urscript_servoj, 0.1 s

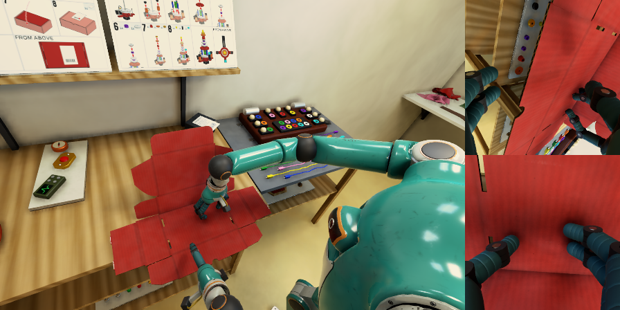R joints 84 15 -64 69 62 -89 -7, 507 55 20, 7 -1 -100, 25 97 0, 49, tips 0 -34 145, 12 30 146, -12 34 147. L joints 38 79 -64 134 2 -39 -89, 401 204 14, 62 -38 -68, 73 -3 68, 93, tips 0 55 146, 12 -55 147, -12 -54 147. Torso joints 445. Base. Camera 237 421 701, 39 -64 -66, -76 -63 15
servoj([1.4712, 0.2651, -1.1195, 1.2108, 1.0737, -1.5532, -0.1289]) # right
rq_move(156) # right
set_thumb([0.000, -0.034, 0.145]) # right
set_index([0.012, 0.030, 0.146]) # right
set_middle([-0.012, 0.034, 0.147]) # right
servoj([0.6689, 1.3834, -1.1208, 2.3350, 0.0284, -0.6744, -1.5532]) # left
rq_move(67) # left
set_thumb([0.000, 0.055, 0.146]) # left
set_index([0.012, -0.055, 0.147]) # left
set_middle([-0.012, -0.054, 0.147]) # left
set_torso([0.445])
set_base([0.000, 0.000, 0.0000])

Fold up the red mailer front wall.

servoj([1.4665, 0.2483, -1.1429, 1.1775, 1.0591, -1.5506, -0.1314]) # right
rq_move(142) # right
set_thumb([0.000, -0.033, 0.145]) # right
set_index([0.012, 0.045, 0.150]) # right
set_middle([-0.012, 0.036, 0.147]) # right
servoj([0.7689, 1.3557, -1.1386, 2.3046, 0.1361, -0.6880, -1.5953]) # left
rq_move(31) # left
set_thumb([0.000, 0.065, 0.145]) # left
set_index([0.012, -0.063, 0.147]) # left
set_middle([-0.012, -0.063, 0.147]) # left
set_torso([0.444])
set_base([0.000, 0.000, -0.0001])
